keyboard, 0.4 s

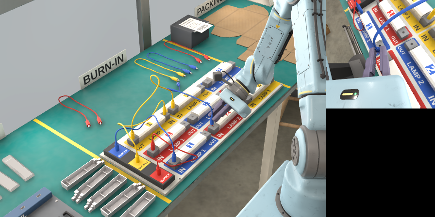R 118 869 1093, -73 54 -42, -50 1 87, 10. Base. Camera 1750, -2 61 79, 100 4 0

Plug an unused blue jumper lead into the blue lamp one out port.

> a9 f4 s6 x5
